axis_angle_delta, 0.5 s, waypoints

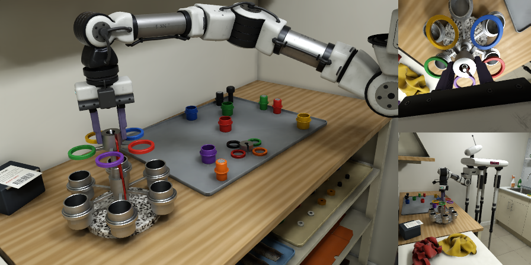R 664 450 208, 0 1 -100, -46 -89 -1, 41. Base. Camera 9 853 541, 63 -65 -41, -73 -68 -5

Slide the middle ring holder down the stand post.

position: 0.1 0.1 -2.8; rotation: 0.40 -0.91 0.08 0.1; gripper: 2.9
base: 0.0 0.0 0.0
